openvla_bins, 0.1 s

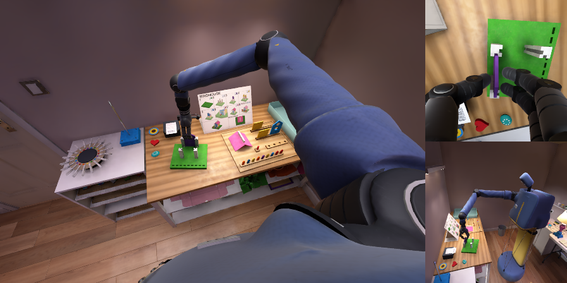R -158 -48 1023, 1 67 74, -2 74 -67, 17, tips 0 -20 176, 15 20 178, -15 19 178. Base. Head -22 50. Camera 908, 0 -64 -77

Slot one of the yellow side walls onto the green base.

128 121 121 128 128 128 29 128 128 128 128 128 128 128 128 128 128 128 128 128 128
